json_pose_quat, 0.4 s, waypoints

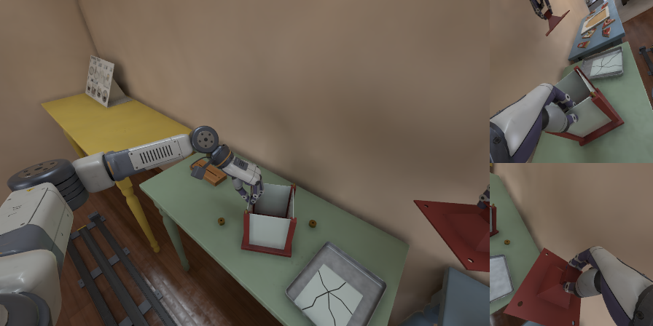R 513 -309 1102, 7 1 -100, 98 20 7, 24, tips 13 33 126, 24 73 128, 4 71 129, -10 40 66, -22 39 59. L 528 171 934, 1 -13 -99, -18 98 -13, 0, tips 15 -43 124, 23 -54 125, 6 -54 125, -10 -43 56, -22 -42 51. Base. Camera 131 31 1406, 73 28 -62, 36 -93 0
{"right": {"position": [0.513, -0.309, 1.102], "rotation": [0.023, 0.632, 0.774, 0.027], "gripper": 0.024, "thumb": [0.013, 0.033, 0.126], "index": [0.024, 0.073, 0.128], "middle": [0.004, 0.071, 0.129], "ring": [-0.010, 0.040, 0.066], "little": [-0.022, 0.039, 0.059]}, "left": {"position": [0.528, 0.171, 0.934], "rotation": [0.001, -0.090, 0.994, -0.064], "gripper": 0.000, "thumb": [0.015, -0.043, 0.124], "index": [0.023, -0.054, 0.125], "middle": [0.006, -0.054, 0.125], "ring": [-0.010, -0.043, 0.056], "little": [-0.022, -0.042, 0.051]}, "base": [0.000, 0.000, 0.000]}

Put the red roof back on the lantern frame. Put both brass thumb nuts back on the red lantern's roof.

{"right": {"position": [0.512, -0.309, 1.103], "gripper": 0.009, "thumb": [0.016, 0.069, 0.111], "index": [0.022, 0.055, 0.125], "middle": [0.004, 0.054, 0.123], "ring": [-0.010, 0.040, 0.065], "little": [-0.021, 0.039, 0.059]}, "left": {"position": [0.527, 0.170, 0.926], "rotation": [0.004, -0.090, 0.994, -0.064], "thumb": [0.022, -0.086, 0.096], "index": [0.017, -0.029, 0.111], "middle": [0.005, -0.032, 0.112], "ring": [-0.011, -0.043, 0.055]}}
